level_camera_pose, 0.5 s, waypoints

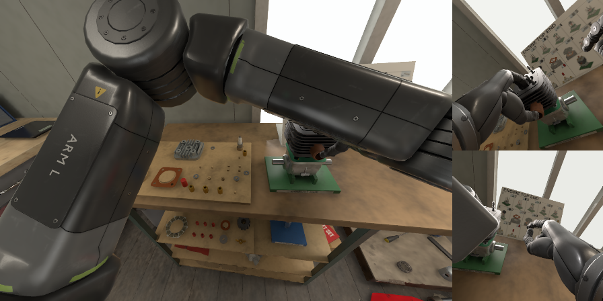R 357 230 231, -32 82 47, 30 -38 87, 0, tips 33 78 94, 29 110 121, 5 40 64, -10 38 59, -22 37 55. L 206 219 291, -1 88 48, -5 48 -88, 51, tips 15 -8 124, 23 -74 125, 9 -73 126, -10 -43 56, -22 -42 50. Base. Head 25 30. Camera 409, -5 64 77, 100 8 0
R589558308468582547530462587000t500500500i500500500m500500500r500500500l500500500 L552555323499588548495548412051t500500500i500500500m500500500r500500500l500500500 B500500500 E500500

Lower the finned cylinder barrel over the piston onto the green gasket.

R589557308468582547530462587000t500501500r500499500 L552554322498587550498550413036t506452487i499519495m497521491r499500500
